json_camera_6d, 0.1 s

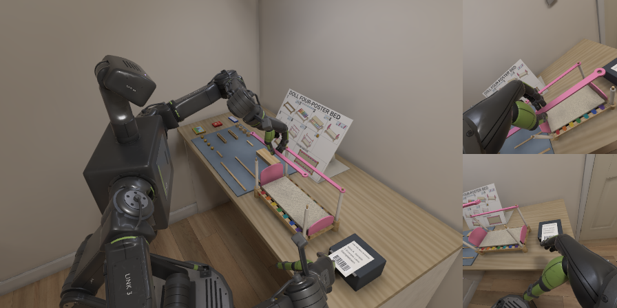R 179 276 736, -28 17 95, 95 -7 29, 96, tips 15 -12 123, 21 106 124, 4 106 125, -13 107 122, -28 104 102. L 147 -13 940, 10 80 59, -89 34 -31, 9, tips 15 -34 125, 23 -59 125, 7 -59 125, -10 -41 62, -21 -40 56. Base. Camera 839, -7 -82 -57
{"right": {"position": [0.179, 0.276, 0.736], "rotation": [-0.115, -0.983, 0.141, 0.954, -0.070, 0.292], "gripper": 0.096, "thumb": [0.015, -0.012, 0.123], "index": [0.021, 0.106, 0.124], "middle": [0.004, 0.106, 0.125], "ring": [-0.013, 0.107, 0.122], "little": [-0.028, 0.104, 0.102]}, "left": {"position": [0.147, -0.013, 0.940], "rotation": [0.453, 0.487, -0.747, -0.886, 0.342, -0.314], "gripper": 0.009, "thumb": [0.015, -0.034, 0.125], "index": [0.023, -0.059, 0.125], "middle": [0.007, -0.059, 0.125], "ring": [-0.010, -0.041, 0.062], "little": [-0.021, -0.040, 0.056]}, "base": [0.000, 0.000, 0.000]}

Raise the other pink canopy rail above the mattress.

{"right": {"position": [0.180, 0.277, 0.736], "rotation": [-0.115, -0.983, 0.141, 0.954, -0.070, 0.292], "gripper": 0.096, "thumb": [0.015, -0.012, 0.123], "index": [0.021, 0.106, 0.124], "middle": [0.004, 0.106, 0.125], "ring": [-0.013, 0.107, 0.122], "little": [-0.028, 0.104, 0.102]}, "left": {"position": [0.158, 0.027, 0.939], "rotation": [0.457, 0.479, -0.749, -0.883, 0.345, -0.318], "gripper": 0.000, "thumb": [0.015, -0.038, 0.123], "index": [0.024, -0.058, 0.126], "middle": [0.006, -0.057, 0.125], "ring": [-0.010, -0.041, 0.062], "little": [-0.021, -0.040, 0.056]}, "base": [0.000, 0.000, 0.000]}
